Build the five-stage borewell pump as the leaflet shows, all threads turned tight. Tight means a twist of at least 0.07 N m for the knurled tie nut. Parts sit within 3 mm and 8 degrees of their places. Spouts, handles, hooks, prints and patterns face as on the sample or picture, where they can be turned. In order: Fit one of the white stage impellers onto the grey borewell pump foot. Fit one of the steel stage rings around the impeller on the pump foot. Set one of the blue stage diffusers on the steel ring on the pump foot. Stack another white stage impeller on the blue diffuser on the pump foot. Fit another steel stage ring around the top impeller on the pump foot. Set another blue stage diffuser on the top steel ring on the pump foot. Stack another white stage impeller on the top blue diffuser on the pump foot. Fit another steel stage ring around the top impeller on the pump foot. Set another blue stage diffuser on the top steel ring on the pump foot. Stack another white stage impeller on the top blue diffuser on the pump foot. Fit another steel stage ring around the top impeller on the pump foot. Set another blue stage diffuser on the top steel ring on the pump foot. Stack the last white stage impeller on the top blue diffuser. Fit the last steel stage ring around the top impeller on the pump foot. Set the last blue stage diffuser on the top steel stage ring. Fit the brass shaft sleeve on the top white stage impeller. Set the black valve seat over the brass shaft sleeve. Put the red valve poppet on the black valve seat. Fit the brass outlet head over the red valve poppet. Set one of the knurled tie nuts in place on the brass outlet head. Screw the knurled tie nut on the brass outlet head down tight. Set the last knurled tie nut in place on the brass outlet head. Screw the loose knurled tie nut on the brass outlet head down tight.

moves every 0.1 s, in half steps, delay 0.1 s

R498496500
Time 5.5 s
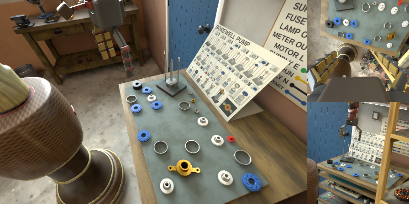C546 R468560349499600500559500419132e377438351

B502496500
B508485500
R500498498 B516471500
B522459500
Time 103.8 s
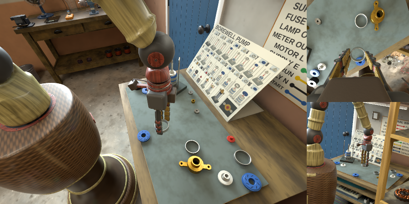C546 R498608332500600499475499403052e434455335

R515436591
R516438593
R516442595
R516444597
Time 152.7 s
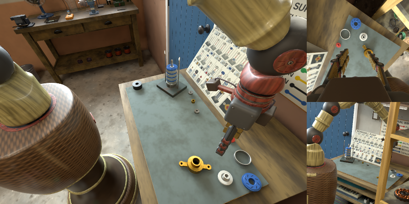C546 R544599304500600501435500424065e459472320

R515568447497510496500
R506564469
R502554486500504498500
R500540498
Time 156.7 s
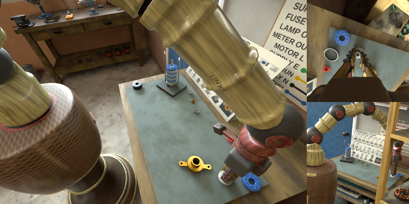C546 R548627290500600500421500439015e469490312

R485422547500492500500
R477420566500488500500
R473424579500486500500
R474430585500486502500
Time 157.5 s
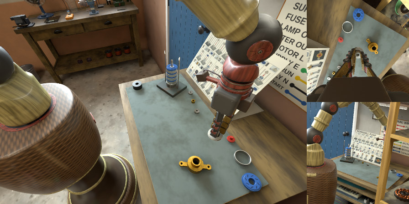C546 R540600317500600499432500427015e454467328

R469446595502484502500
R470448597502484500500
R470452599502484500500
R468454602500484502500
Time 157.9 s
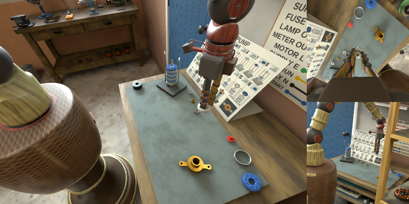C546 R535590335500600500440500420015e446459338

R468456602500484502500
R470458601502484500500
R468462602502484500500
R466464602502486502500
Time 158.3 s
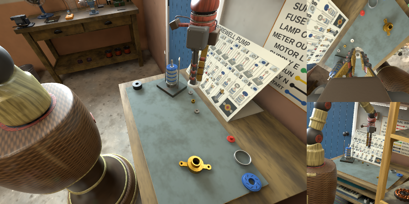C546 R528580359500600499451500413015e439454346

R467468604502486502500
R469470606502486500500
R469476606500486500500
R467484606500486500500
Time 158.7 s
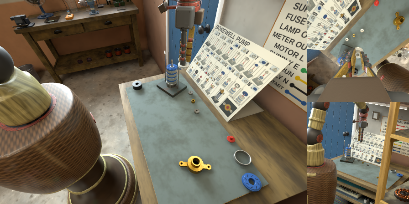C546 R522574380500600500460500408015e433452354

R468498602502486502500
R471512593502488502500
R478528572502490500500
R486544544502492500500
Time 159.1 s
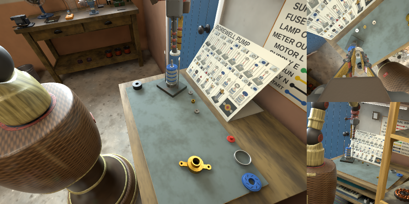C546 R516573402500600499469499405015e432452363

R493542519
R497530505
R500516498
hold
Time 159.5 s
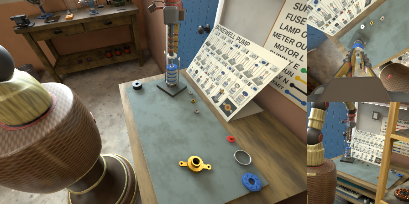C546 R514582409500600500473500404015e434456367

hold
hold
R498498498
hold
R499500496
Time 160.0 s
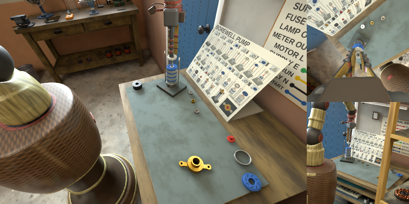C546 R514583409500600500473500404015e435456367

hold
Re511498504
hold
hold
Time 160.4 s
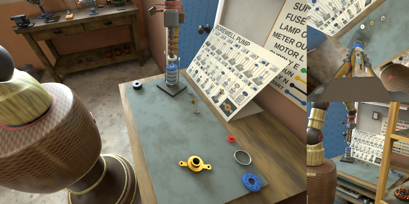C546 R514583408500600500473500404015e435456367

R498504498500498500500
R495514497
R496524499
R498528498
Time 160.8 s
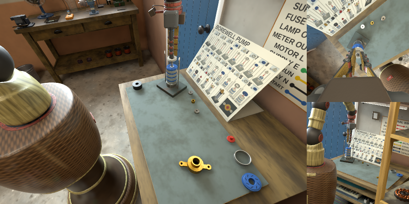C546 R514584408500600500474500404015e436456367

R500530498
R500530498
R498526498
R498518498
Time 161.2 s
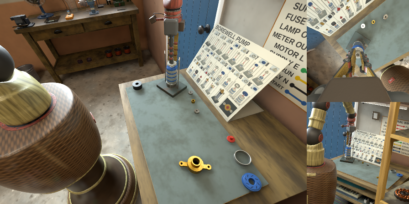C546 R514591408500600500474500404015e438459369

R498508498
hold
hold
R498502498500500500513
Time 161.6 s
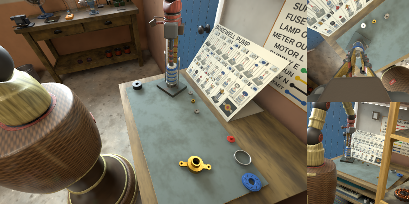C546 R514594408500600500474500404015e439460369

hold
hold
hold
hold
hold
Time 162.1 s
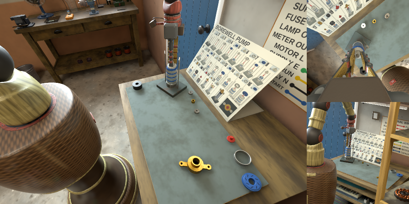C546 R514595408500600500474500404024e440460369

hold
hold
hold
hold
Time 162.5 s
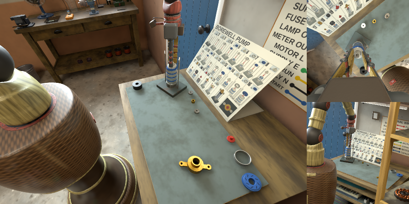C546 R514595408500600500474500404028e439460369

hold
hold
R500496498
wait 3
R498482498500500500539
R498466498
R499442494500498500500
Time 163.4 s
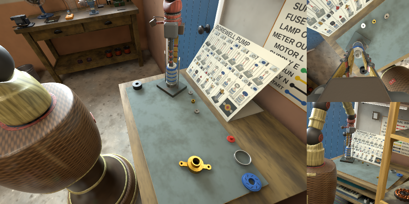C546 R514594408500600500474500404028e439460369

R502428486500494500500
R515424465500490500500
R528438441500488500500
R541460419500486500500
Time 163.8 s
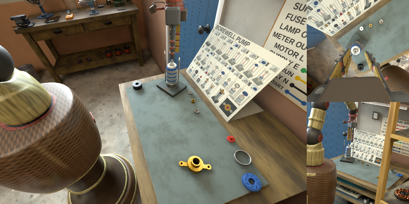C546 R516579404500600500479500402054e435455365

R549480406500482500500
R552496399500480500500
R552506399498480500500
R550514402498482500500
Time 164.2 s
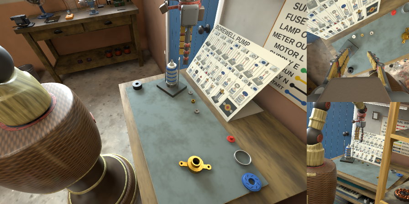C546 R526576384500600501492501400067e437454357

R548520402498480498500
R546526402498480498500
R547528404498480498500
R547532406498480498500
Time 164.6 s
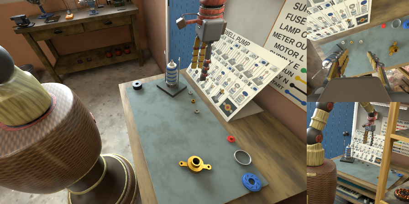C546 R536580366499600501504501400067e445458349

R547534408500478498500
R547536408500478498500
R545538408498480498500
R544542411498480498500
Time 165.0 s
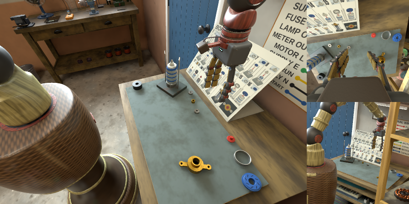C546 R547588346499600501520501402067e455466341

R544544413498480498500
R544546413498480498500
R544550415498480498500
R542554417500480498500
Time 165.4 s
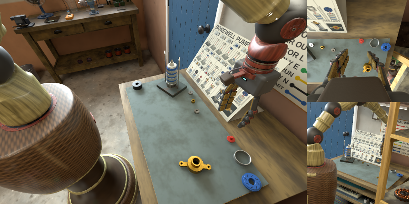C546 R558599325499600500536501407067e465476332

R541558419499482496500
R536560428499484496500
R529560439498486498500
R519558461498490498500
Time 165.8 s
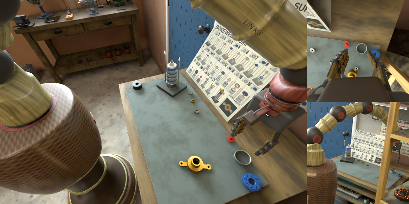C546 R566613309499600501548501412067e474490323

R511550478497494496500
R503536493
R498522500500498498500
R496510503
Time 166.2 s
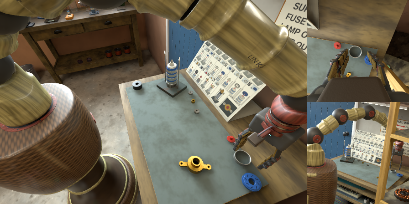C546 R569623304500600500551500414067e478500320

hold
hold
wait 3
R496494503
hold
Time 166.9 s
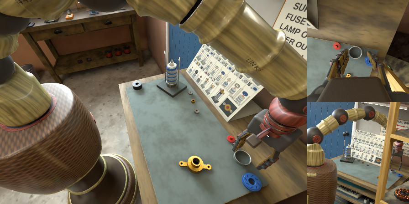C546 R569624304500600500552500414067e478501320

hold
hold
R496486501
R496472501
R496450501
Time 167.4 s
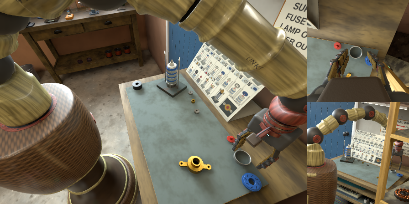C546 R569623304500600500552500414067e478500320

R496434501
R496426501
R496428501
R498446500
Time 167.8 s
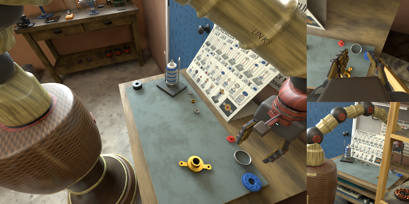C546 R568610304500600500552500414067e475493321

R498464500
R496484501
hold
hold
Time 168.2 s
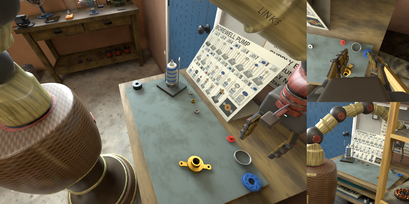C546 R569604304500600500552500414067e474490321

R496506501
R496520503
R495542505
R493558507
R493570507
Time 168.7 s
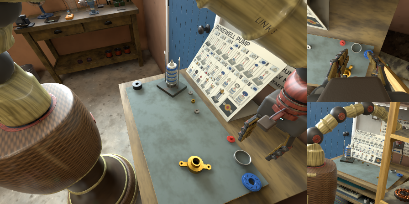C546 R568609305500600500552500414067e475492321

R493572509
R493564507
R495548505
R496532501
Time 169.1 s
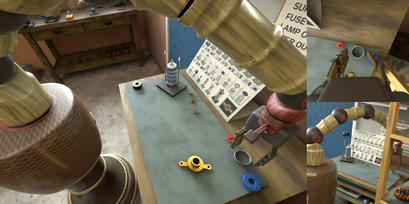C546 R568624306500600500552500414067e478500321

R498518500
R498506500
hold
hold
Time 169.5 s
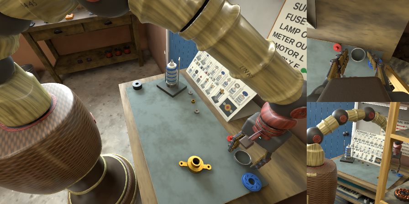C546 R567630306500600500552500414067e479503321

R496496501
R496496501500500500481
hold
hold
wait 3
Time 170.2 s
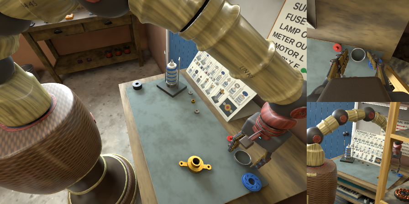C546 R568630306500600500552500414067e479503321

hold
hold
hold
hold
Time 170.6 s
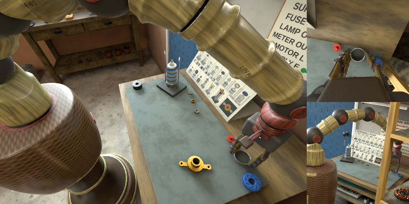C546 R568630306500600500552500414052e479503321

R496494501
R496484501
R496468503500502500500
R490442516500506500500
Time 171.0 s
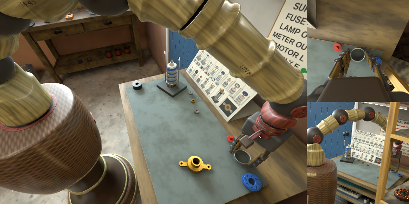C546 R567629306500600500552500414052e479502321

R480426531500510500500
R471418551500514500500
R461420566500516500500
R457426577500516500500
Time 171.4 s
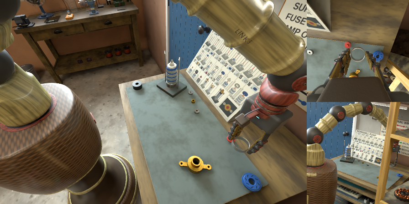C546 R563614314500600500544500410052e474491325

R455434581500518502500
R454440584500520502500
R454442586502520502500
R452444586502520502500
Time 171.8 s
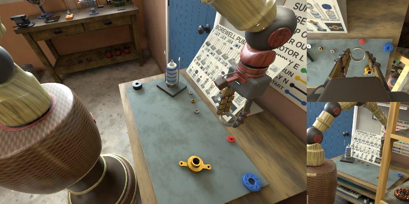C546 R555601331501600499532499405052e465477334

R450444588502520502500
R449448590500520502500
R451450592500520502500
R451454592502522502500
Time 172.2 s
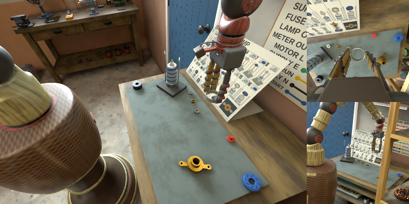C546 R545591350501600499518499402052e455466342

R451454592502522502500
R449456590502520502500
R449458592500520500500
R447462595500520500500
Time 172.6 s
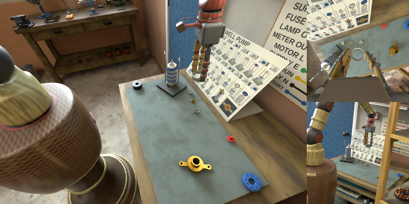C546 R535582369500600500503500400052e446459350

R447464595502520502500
R447468595502520502500
R449472594502518502500
R449480592502516500500
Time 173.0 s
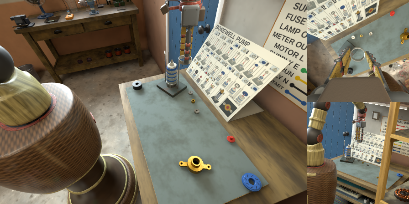C546 R524575389500600499488499401052e438454357

R452490586502514502500
R460504573502512502500
R472516555502510500500
R484534529500506500500
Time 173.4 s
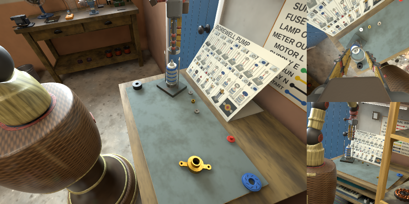C546 R515575406500600500478500402052e433453364

R493542509
R498536498502502502500
R499522496
R499508496
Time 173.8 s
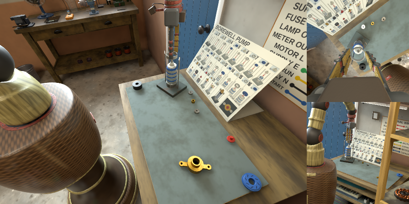C546 R514583409500600500476500403052e435456367

hold
R498496498
hold
hold
hold
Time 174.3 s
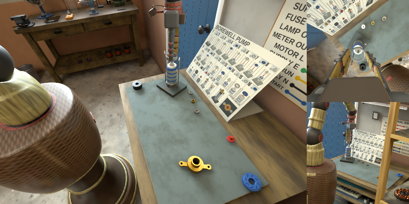C546 R514584409500600500475500403052e436457367

R499496496
R501498496
hold
hold
hold
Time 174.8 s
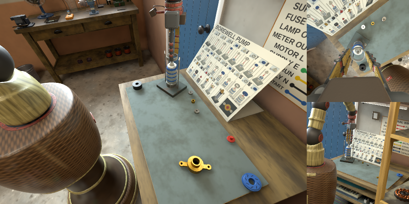C546 R515585408500600500475500403052e436457367

R497510496
R497526496
R497542496
R500546498500500498500
R500538498
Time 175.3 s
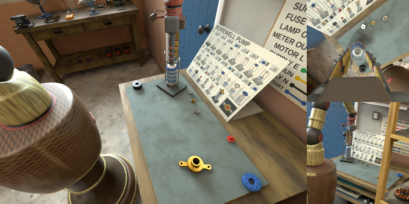C546 R514590408499600500475500403052e438459368

R498524498
R496510499
hold
hold
